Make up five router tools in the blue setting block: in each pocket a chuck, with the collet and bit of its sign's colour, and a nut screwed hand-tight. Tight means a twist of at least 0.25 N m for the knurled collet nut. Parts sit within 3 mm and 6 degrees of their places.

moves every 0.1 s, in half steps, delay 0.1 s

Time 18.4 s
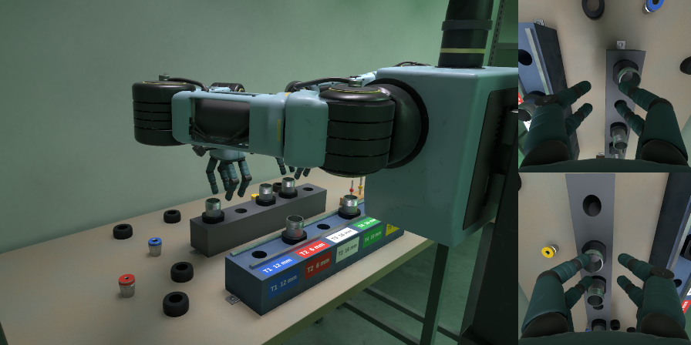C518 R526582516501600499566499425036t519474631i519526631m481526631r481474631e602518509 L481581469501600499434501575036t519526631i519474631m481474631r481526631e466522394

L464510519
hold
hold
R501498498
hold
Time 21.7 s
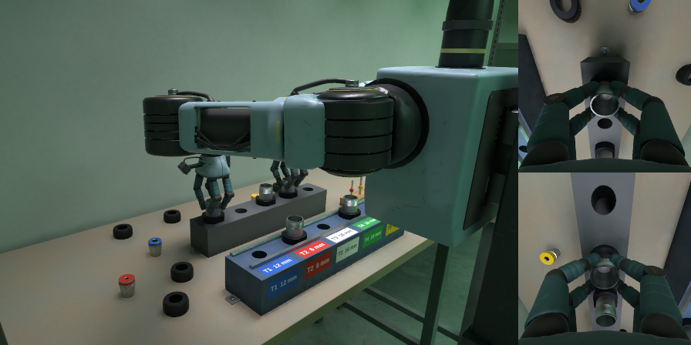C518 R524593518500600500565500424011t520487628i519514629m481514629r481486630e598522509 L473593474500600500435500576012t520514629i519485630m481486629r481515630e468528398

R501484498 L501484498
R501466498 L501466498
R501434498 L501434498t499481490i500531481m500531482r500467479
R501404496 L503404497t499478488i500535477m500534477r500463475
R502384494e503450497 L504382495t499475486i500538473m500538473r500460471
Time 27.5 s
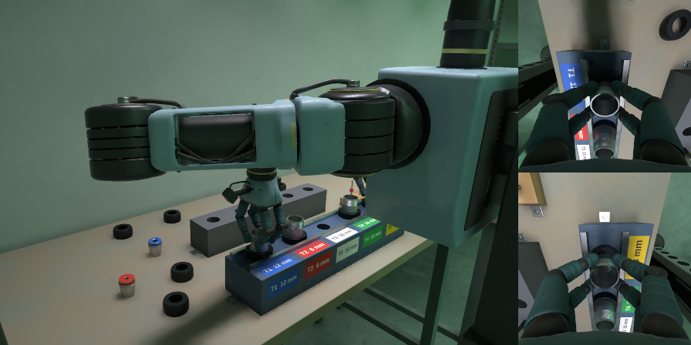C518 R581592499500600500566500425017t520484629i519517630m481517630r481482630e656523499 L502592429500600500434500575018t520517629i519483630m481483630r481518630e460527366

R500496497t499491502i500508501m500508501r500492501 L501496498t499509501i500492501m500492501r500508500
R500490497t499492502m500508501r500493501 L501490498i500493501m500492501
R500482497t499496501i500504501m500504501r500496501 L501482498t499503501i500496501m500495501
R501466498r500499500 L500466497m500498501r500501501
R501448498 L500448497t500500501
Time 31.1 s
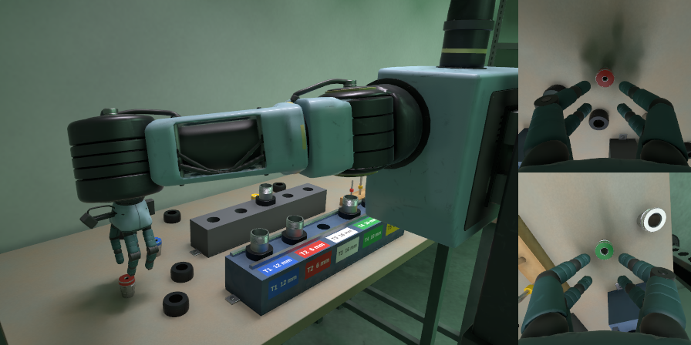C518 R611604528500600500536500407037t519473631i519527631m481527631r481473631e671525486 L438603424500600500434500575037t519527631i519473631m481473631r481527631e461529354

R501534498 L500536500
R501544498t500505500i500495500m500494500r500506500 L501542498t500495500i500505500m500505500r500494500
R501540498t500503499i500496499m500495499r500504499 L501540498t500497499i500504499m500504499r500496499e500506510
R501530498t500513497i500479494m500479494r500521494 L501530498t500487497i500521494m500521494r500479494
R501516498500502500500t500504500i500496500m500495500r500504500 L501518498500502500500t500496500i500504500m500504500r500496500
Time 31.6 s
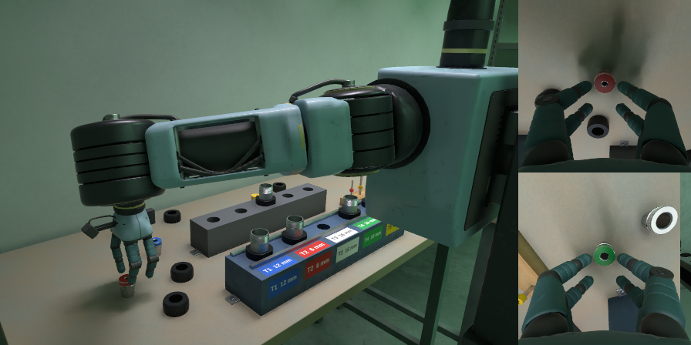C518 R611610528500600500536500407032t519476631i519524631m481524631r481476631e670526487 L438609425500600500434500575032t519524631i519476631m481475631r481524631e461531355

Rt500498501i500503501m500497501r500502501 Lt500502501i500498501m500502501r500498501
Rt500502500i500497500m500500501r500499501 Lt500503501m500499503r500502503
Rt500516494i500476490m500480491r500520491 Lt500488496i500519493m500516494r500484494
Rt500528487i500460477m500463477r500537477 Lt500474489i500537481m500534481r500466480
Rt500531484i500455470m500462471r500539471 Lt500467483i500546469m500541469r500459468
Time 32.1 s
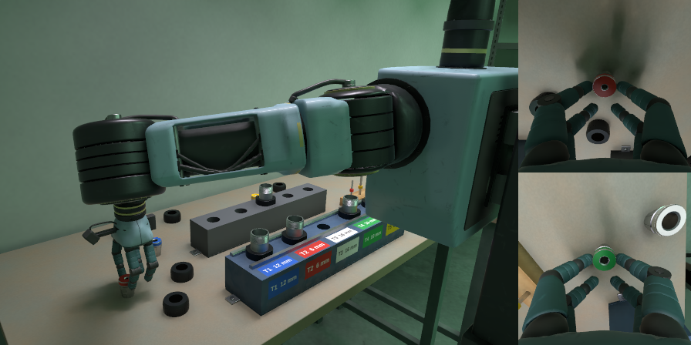C518 R611612528500600500535500406025t519479630i519520630m481508627r481491627e669526488 L438612425500600500435500576026t519522630i519479630m481489629r481511629e461531356

Rm500471477r500529477 Lt500469484i500544470m500530476r500470476
Rt500531484i500454468m500470476r500530476 Lt500470484i500544469m500530476r500470476
Rm500470477r500530477 Lt500484492i500525483m500530478r500471479
Lt500487495i500520488m500526484r500475484
Lt500508505i500493505m500496503r500504503
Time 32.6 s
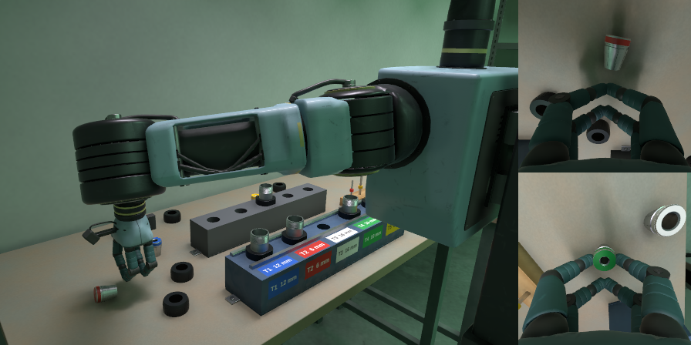C518 R611612528500600500535500406024t519480629i519520630m481504626r481495625e669526488 L438612425500600500435500576000t519507625i519497623m481495626r481505626e461531356

Lt500509506i500487507m500489505r500511505
hold
hold
hold
hold
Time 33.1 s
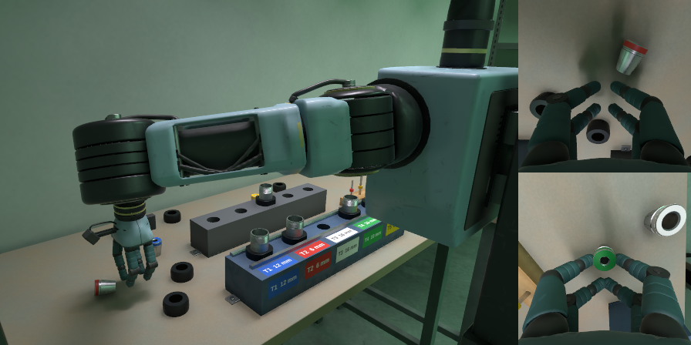C518 R611612528500600500535500406024t519480629i519520630m481504626r481495626e669526488 L438612425500600500435500576013t519516631i519486631m481486631r481514631e461531356

Lm500499500
Li500499500
hold
hold
hold
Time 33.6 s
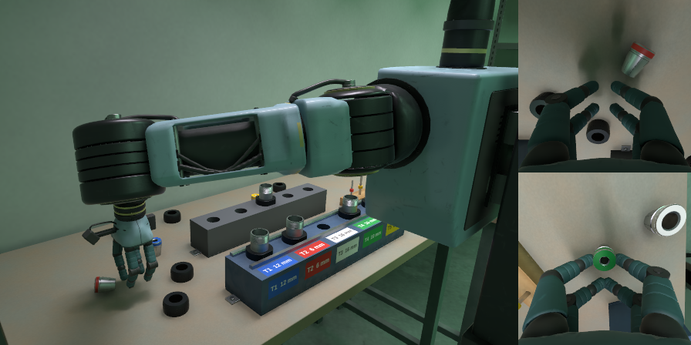C518 R611612528500600500535500406024t519480629i519520630m481504626r481495626e669526488 L438612425500600500435500576015t519516631i519484631m481484631r481515631e461531356

hold
R501478498 L501482498t500508500i500492500m500492500r500508500
R500456497 L497466497500502500500t500513500i500487500m500487500r500514500
R497424495 L480462499500512500500
R490402490 L463472498500524500500r500508500
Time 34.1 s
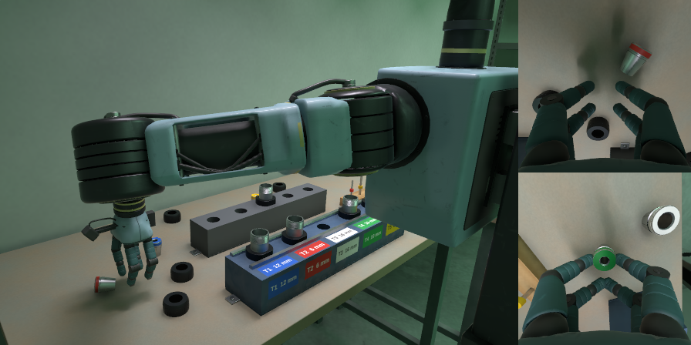C518 R611608528500600500535500406024t519480629i519520630m481504626r481495626e670525487 L438609425500600500435500576032t519525631i519476631m481477631r481524631e461530356

R478382477 L445484501500534500500
R461374463 L433492502500540500500
R441380446 L436496502500542500500
R425392431 L445498501500542500500
R408414417 L460498498502542501500
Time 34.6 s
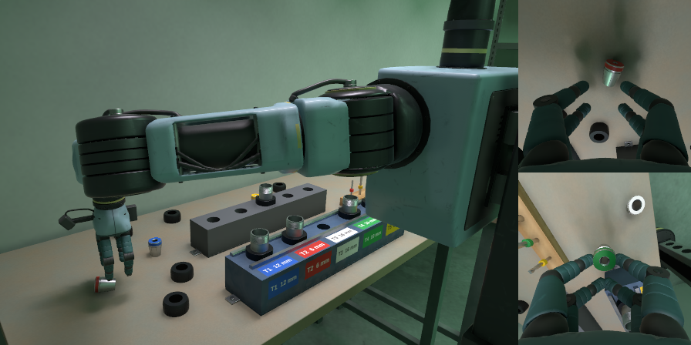C518 R605587522500600500535501406024t519480629i519520630m481504626r481495626e672525485 L427606425500600500454501589041t519529631i519471631m481471631r481529631e460530359

R400430408 L473498498502540501500
R392450401 L486498499502528501500
R388464397
R384476395e401472577
R384486395e385470577
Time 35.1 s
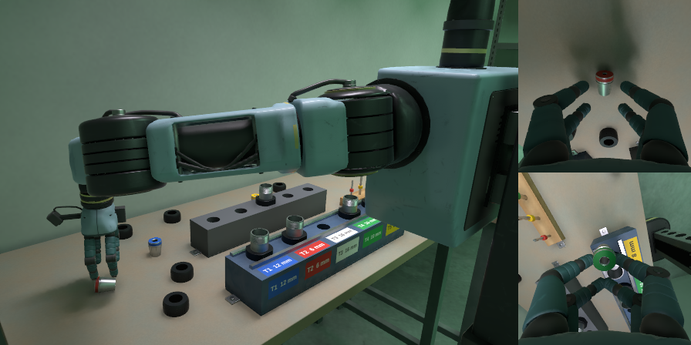C518 R583575503500600501535501406024t519480629i519520630m481504626r481495626e659521497 L422606425500600500473500596041t519529631i519471631m481471631r481529631e460530362

R386492393e372466571
R389498396e361470562
R401504406e365474547
R415508420
R439512439 L501498498500502500500
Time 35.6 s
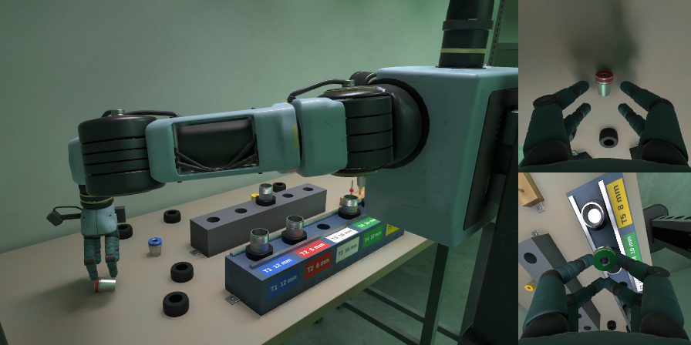C518 R564574486501600501535500406024t519480629i519520630m481504626r481495626e639516508 L422606425500600500473500596041t519529631i519471631m481471631r481529631e460530361

R459512459
R478510477
Rt500530485i500454467m500470476r500530476
hold
hold
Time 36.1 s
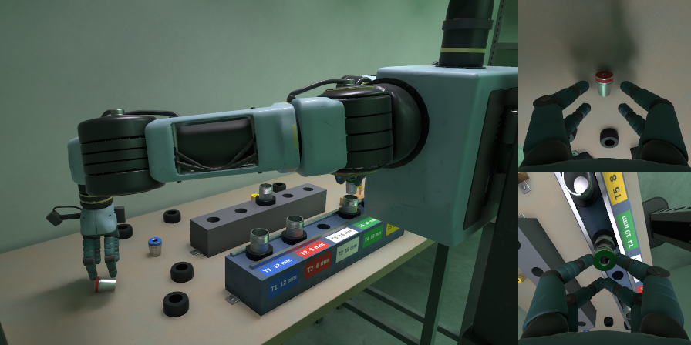C518 R557576480500600500535500406024t519480629i519520630m481504626r481495626e627515510 L422606425500600500474500597041t519529631i519471631m481471631r481529631e460530362

hold
R503508500
R503518500
R503532500
R503540500
R504542498
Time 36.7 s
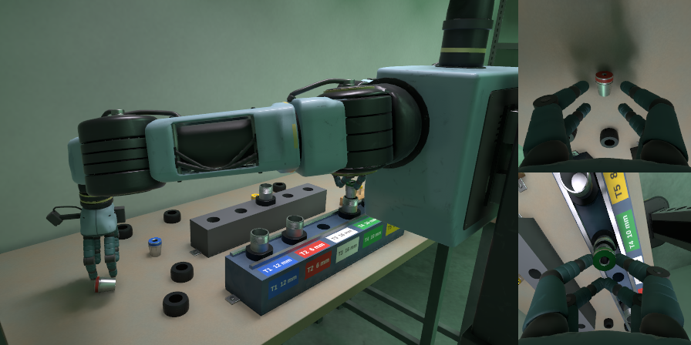C518 R557579480500600500535500406024t518480629i519520630m481504626r481495626e626516511 L422606425500600500474500597041t519529631i519471631m481471631r481529631e460530362

R503538500
R503528497
R501518498
hold
R503504500
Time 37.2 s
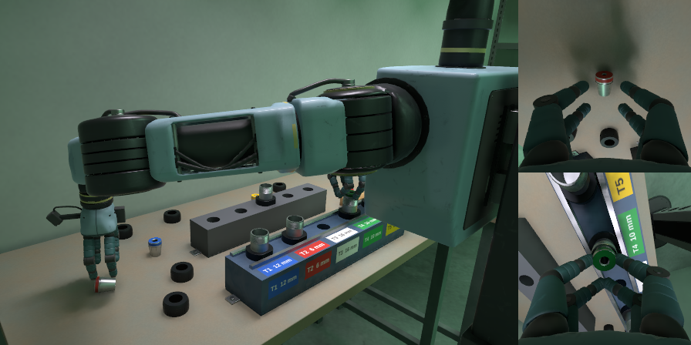C518 R557586480500600500535500406024t518480629i519520630m481504626r481495626e626519511 L422606425500600500474500597041t519529631i519471631m481471631r481529631e460530362

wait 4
Rt500523490i500463478m500476483r500524483
R501498498t500508497i500486495m500491495r500509495
R501496498t500499500i500501500m500501500r500499500
Rt500497500i500503500m500503500r500497500
R503494500t500496500i500504500m500504500r500496500
R503494500
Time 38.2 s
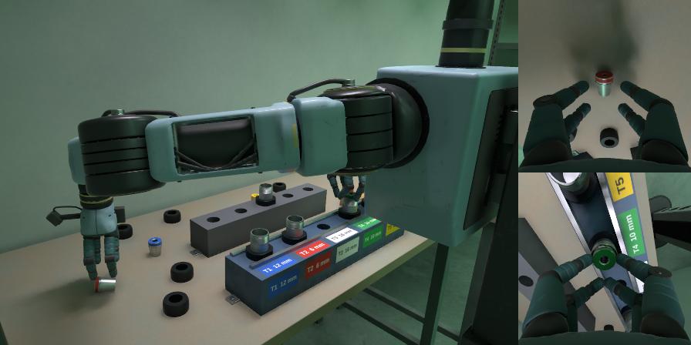C518 R557586480500600500535500406030t518476630i519523630m481508626r481492626e626519511 L422606425500600500474500597041t519529631i519471631m481471631r481529631e460530362

R503490500
R501484498t500500501m500511503r500490503
R501474498m500514504r500487504
R506466502t500503501i500496500m500506504r500494504
R520470519500494500500t500508501i500496501r500499503
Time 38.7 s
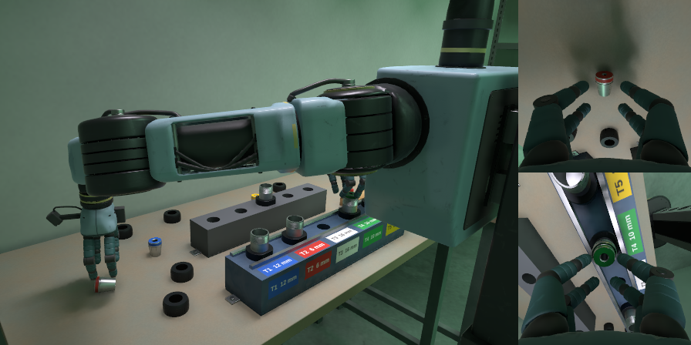C518 R557583480500600500535500406033t518475630i519525630m481518629r481482629e626519511 L422606425500600500474500597041t519529631i519471631m481471631r481529631e460530362

R538480542500490500500t500504501r500502502
R559492569500486500500t500504501i500496501e586502480
R575498588500484500500t500503500i500495500r500501500e602504470
R585500601500484500500t500507498i500491497m500491497r500509497
R588502604500484500500t500502500i500497500m500500501r500501500
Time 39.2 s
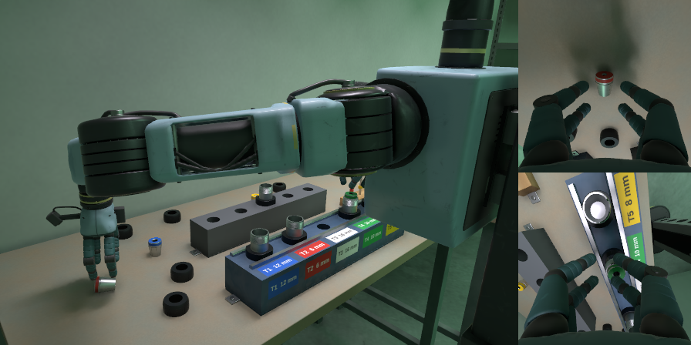C518 R565580490500600500542500409020t518482631i519519631m481517631r481483631e638518508 L422606425500600500474500597041t519529631i519471631m481471631r481529631e460530362

R590504605501484498500m500501501r500499500
R591508606501484498500
R591514606501484498500
R591518606503484500500m500501500
R588528601503482500500
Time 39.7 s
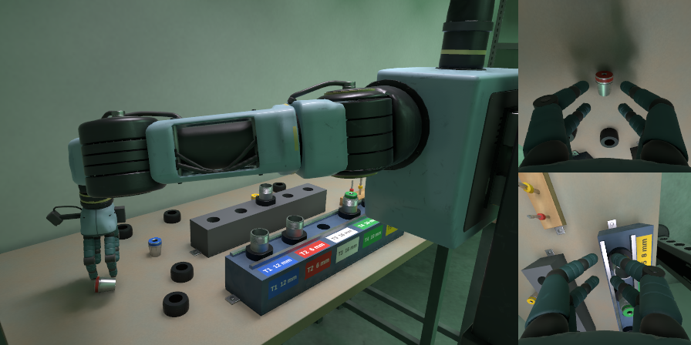C518 R582581511500600499552499414017t518483631i519517631m481516631r481484631e657521499 L422606425500600500474500597041t519529631i519471631m481471631r481529631e460531361

R583536594503482500500
R569546577501482498500
R553550559501484498500
R532546537501484498500
R519536521503484500500
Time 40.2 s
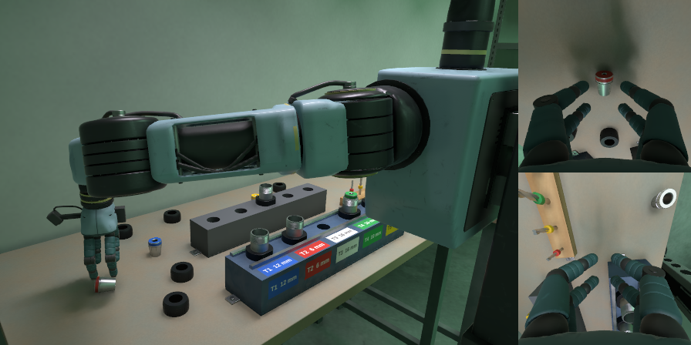C518 R595589527500600499561500421017t518483631i519517631m481516631r481483631e664524494 L422606425500600500474500597041t519529631i519471631m481471631r481529631e460531362

hold
R504510501
hold
hold
hold
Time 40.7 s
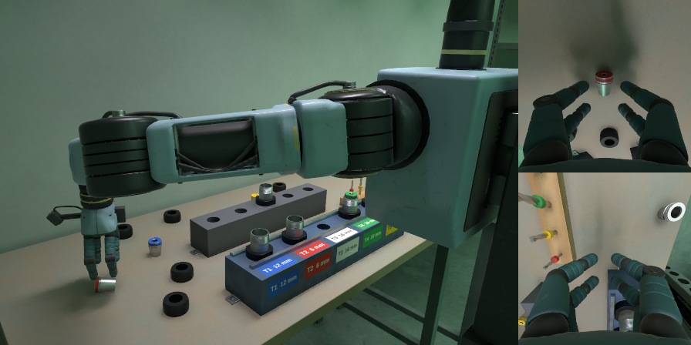C518 R597593529500600500566500425017t518483631i519517631m481516631r481483631e664524493 L422606425500600500474500597041t519529631i519471631m481471631r481529631e460531362

hold
L503500497 B501500500
L507500495 B503501500
L510500490 B505502500
L515500489 B507502500
L518500484 B509502500
L525498482 B511503500
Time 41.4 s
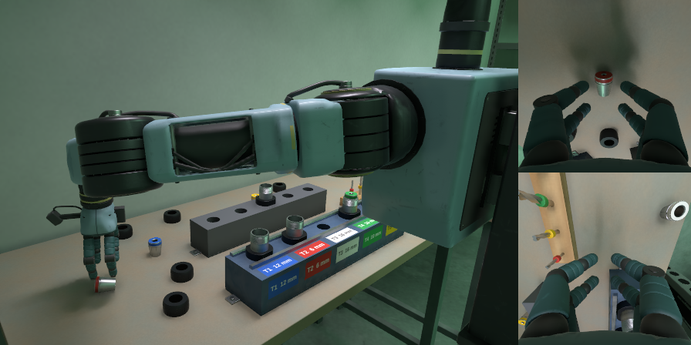C518 R595593530500600500566500425017t518483631i519517631m481516631r481483631e662524494 L422606425500600500474500597041t519529631i519471631m481471631r481529631e459531361

L529498480 B513504500
L531500479 B514504500
L533500475 B515504500
L536500475 B515504500
L538498472 B516504500
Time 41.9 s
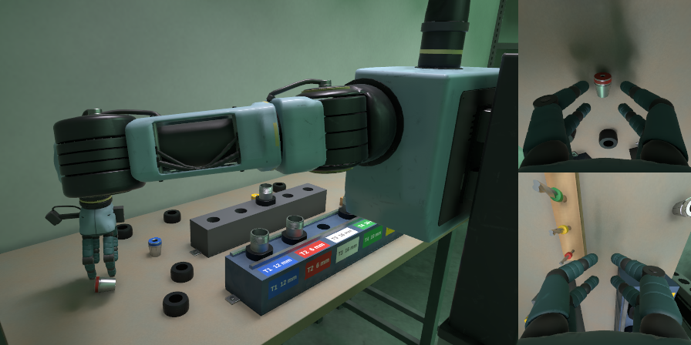C518 R589593534500600500566500425017t518483631i519517631m481516631r481483631e656524499 L421606426500600500474500597041t519529631i519471631m481471631r481529631e452530359

L540498473 B516504500
L538498472 B516505500
L537500474 B516505500
L537500474 B516504500
L536500475 B515504500
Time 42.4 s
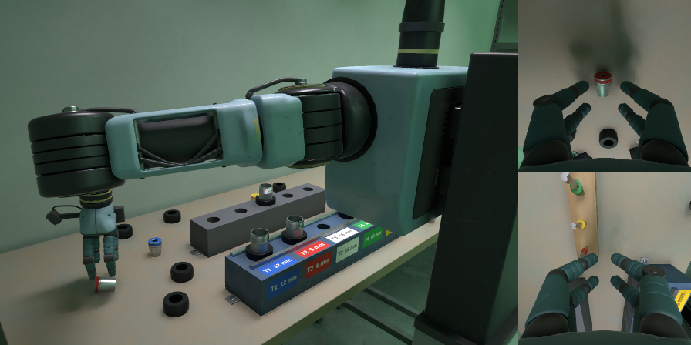C518 R583593538500600500566500425017t518483631i519517631m481516631r481483631e650524503 L422606426500600500474500597041t519529631i519471631m481471631r481529631e448529357

L533500478 B513504500
L529498480 B511503500
L525498479 B510502500
L523498485 B508502500
L517500488 B506502500
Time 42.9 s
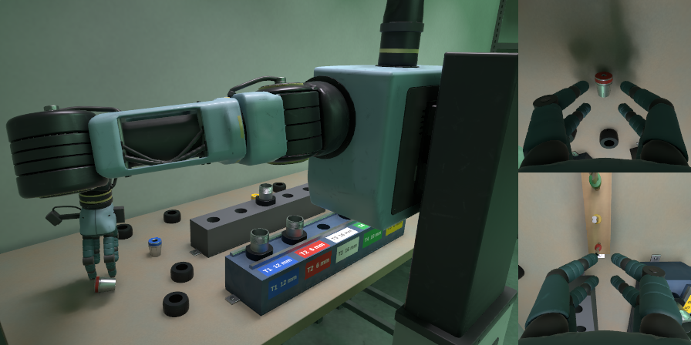C518 R577593542500600500566500425017t518483631i519517631m481516631r481483631e644524507 L422606425500600500474500597041t519529631i519471631m481471631r481529631e444528355

L512500492 B504501500
hold
L505498497
hold
hold
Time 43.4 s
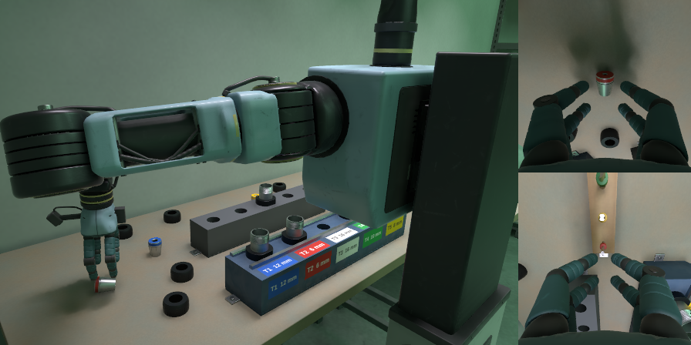C518 R576593543500600500566500425017t518483631i519517631m481516631r481483631e643524508 L423606425500600500474500597041t519529631i519471631m481471631r481529631e443528355

hold
L498498499504500485500
L497496497507500472500
L495496496510500459500
L493496496513500456500
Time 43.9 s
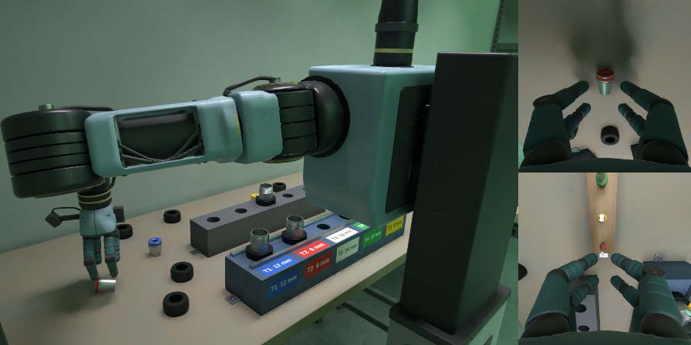C518 R576593543500600500566500425017t518483631i519517631m481516631r481483631e643524508 L423606425508600502474500597041t519529631i519471631m481471631r481529631e443528355

L491498498512500453500
L491500498512500453500
L491500498512500453500
L491500498514498455500
L491500498514498455500
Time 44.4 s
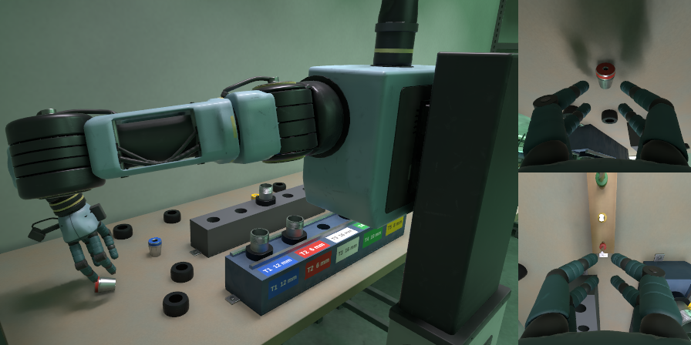C518 R576593543500600500566500425017t518483631i519517631m481516631r481483631e643524508 L422606425536593509474501597041t519529631i519471631m481471631r481529631e442530359

L491500498514498455500
L491498498512500453500
L491500498513500456500
L494508498509500466500
L500520497
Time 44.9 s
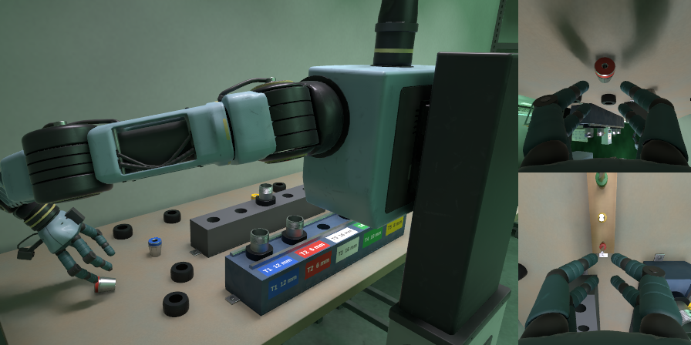C518 R576593543500600500566500425017t518483631i519517631m481516631r481483631e643524508 L420606425562577516474500597041t519529631i519471631m481471631r481529631e440536369

L501532498
L503540497
L501538498
L501530498t500494500i500506500m500506500r500494500
L501518498t500488500i500512500m500512500r500488500
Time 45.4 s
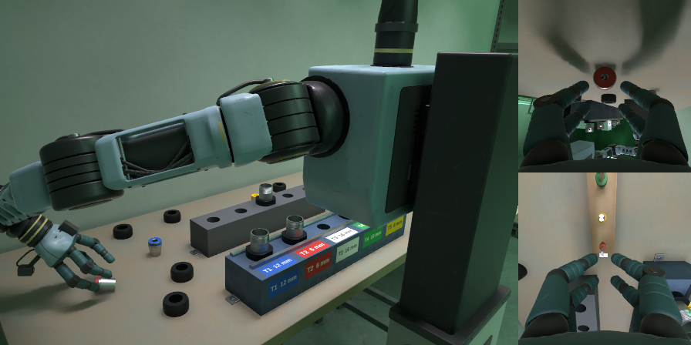C518 R576593543500600500566500425017t518483631i519517631m481516631r481483631e643524508 L420611424569570518474500597041t519529631i519471631m481471631r481529631e441541376

L501508498502502501500t500487500i500513500m500512500r500488500
Lt500494500i500506500m500506500r500494500
L501500498500500500500t500491496i500515494m500512495r500488495
Lt500479489i500534482m500528484r500472484
L501500498500500500500t500469481i500546467m500540471r500460470
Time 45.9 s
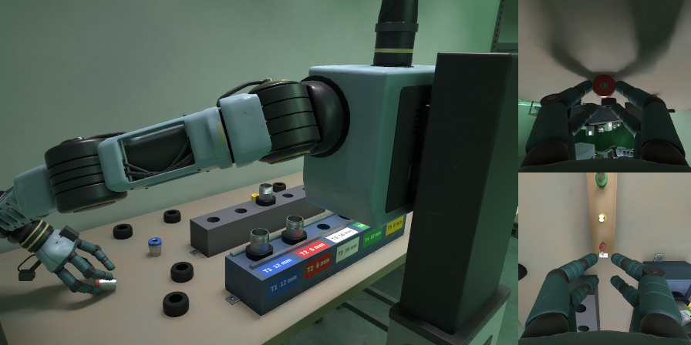C518 R576593543500600500566500425017t518483631i519517631m481516631r481483631e643524508 L420613425569570518475500597026t518520632i519478632m481483631r481517631e441542377

Lt500469482m500532476r500468476
Lt500467482i500547466m500529478r500471478
Lt500468483i500548466m500528479
hold
hold
L501498498500498500500
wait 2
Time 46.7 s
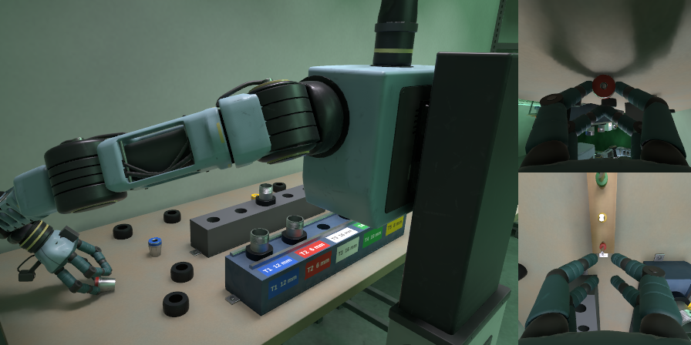C518 R576593543500600500566500425017t518483631i519517631m481516631r481483631e643524508 L420614425569570518474500597023t518519630i519479631m481495625r481505625e441542377

hold
L503488500
L503476500499500504500
L506450499496496515500
L512426502493492525500
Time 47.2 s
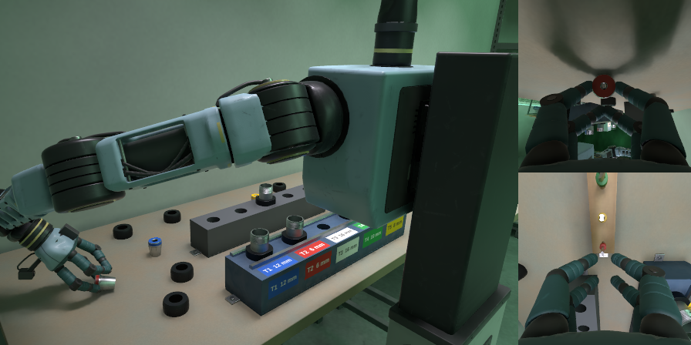C518 R576593543500600500566500425017t518483631i519517631m481516631r481483631e643524508 L420612425568571518474500596023t518519630i519479631m481495625r481504625e441542376

L522400502489490535500
L532384505488488540500
L542378509487488541500
L557380513487486541500
L571390517485486540500
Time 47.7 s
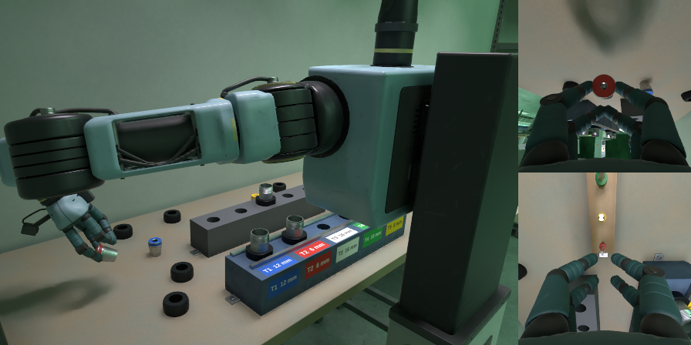C518 R576593543500600500566500425017t518483631i519517631m481516631r481483631e643524508 L424593426548586516467500594023t518519630i519479631m481495625r481504625e442530358

L587400520485488540500
L600416523484488539500
L613430526483488540500
L621444529483488540500e488484521
Re499496502 L626456529481488539500e479482548
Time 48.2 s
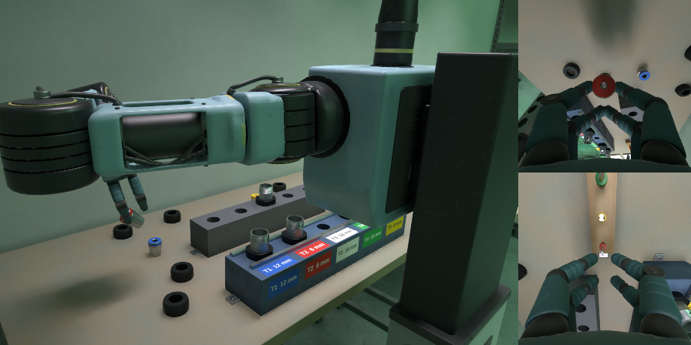C518 R576593543500600500566500425017t518483631i519517631m481516631r481483631e643524508 L443575431518598508458500591023t518519630i519479631m481495625r481504625e445523350

L630468531481488539500e470484574
L631478530480488538500e465482603
L631486530480486538500
L631490530480486538500t500469484i500548464
L632494531478486536500e492470695
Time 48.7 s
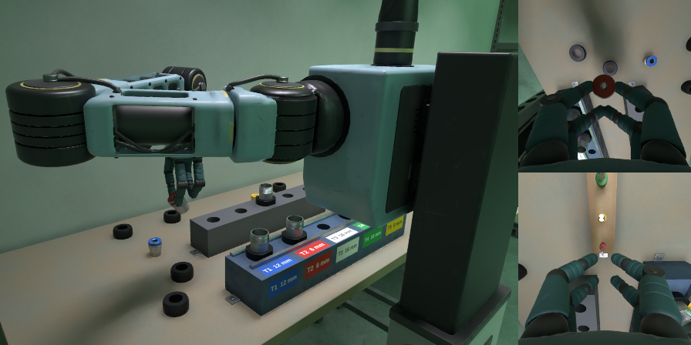C518 R576593543500600500566500425017t518483631i519517631m481516631r481483631e643524508 L465571436495600497451500587023t518519630i519479631m481495625r481504625e440521364

L632498531478488536500e516450710
L634502529477488538500e547424717
L632506528475488537500e585406715
L631508527475486537500e618404703
L628512527475486537500e649412684
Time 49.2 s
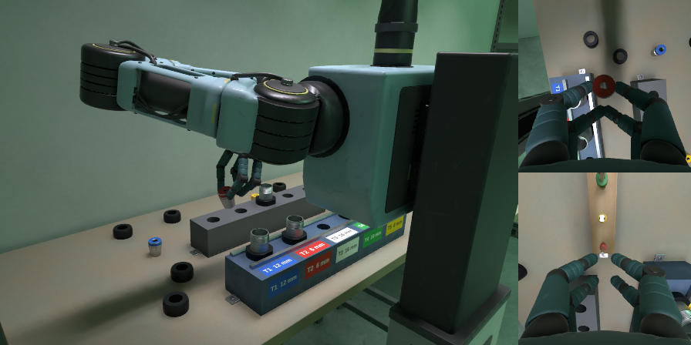C518 R576593543500600500566500425017t518483631i519517631m481516631r481483631e643524508 L490571442471594480444500583023t518519630i519479631m481495625r481504625e444511403

L628516527474486535500e665442664
L623518526475486534500e674464638
L617520524481490523500e656482603
L606518522e629498573
L588520515497496503500
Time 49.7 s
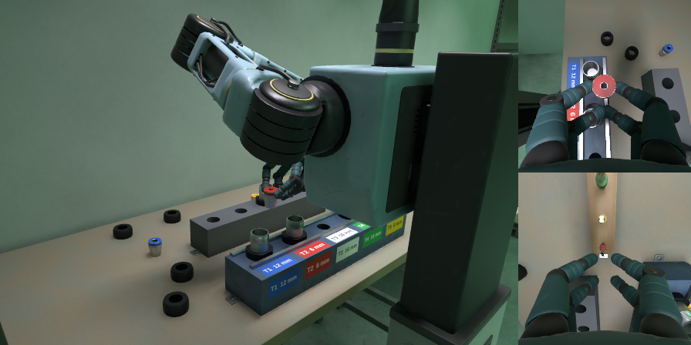C518 R576593543500600500566500425017t518483631i519517631m481516631r481483631e643524508 L515574448453580462438500578023t518519630i519479631m481495625r481504625e479499438

L569520513
L548520508
L529516506
L516510503
hold
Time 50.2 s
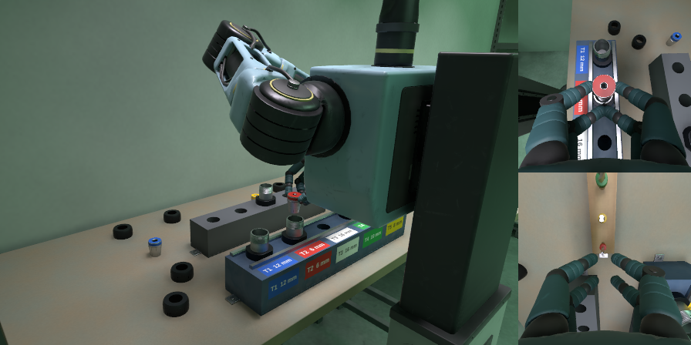C518 R576593543500600500566500425017t518483631i519517631m481516631r481483631e643524508 L525578450453580462437500577023t518519630i519479631m481495625r481504625e488501442

hold
L501500496
hold
hold
L500498497
hold
hold
L498498496
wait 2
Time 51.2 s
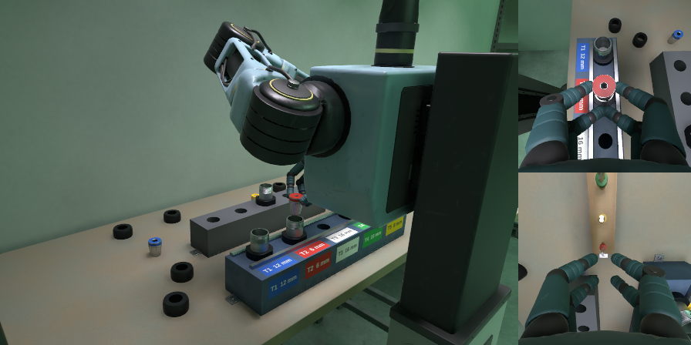C518 R576593543500600500566500425017t518483631i519517631m481516631r481483631e643524508 L525578450454580462437500577023t518519630i519479631m481495625r481504625e488501442

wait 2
L500504497
L500510497
L500522497
L500532497t500469485i500548463
L500538497
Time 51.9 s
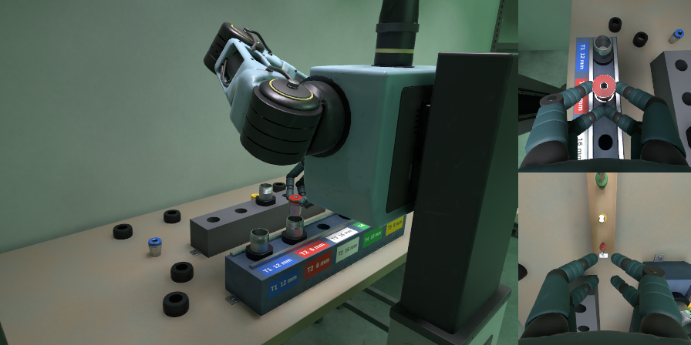C518 R576593543500600500566500425017t518483631i519517631m481516631r481483631e643524508 L525580450454580462437500577023t518519630i519479631m481495625r481504625e488502442

L500540497
L500538497
L500532497
L500524500
L501516498
